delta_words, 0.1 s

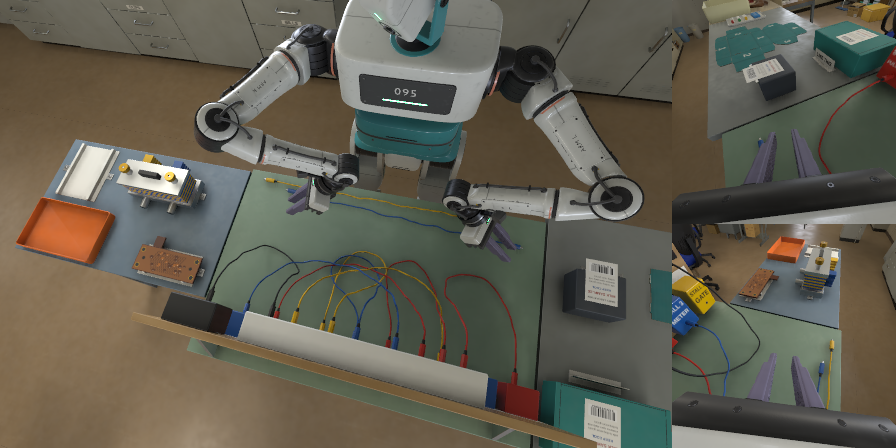R -232 955 429, -67 74 0, 8 7 99, 28. L 358 1007 285, 61 71 -36, -51 0 -86, 28. Base. Camera 1096, -10 93 36, 99 11 0

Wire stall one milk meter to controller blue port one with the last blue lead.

R right 2 down 39 away 37 tipaway 3 cw 6 tipleft 1 L right 5 down 12 away 21 ccw 7 B500500500
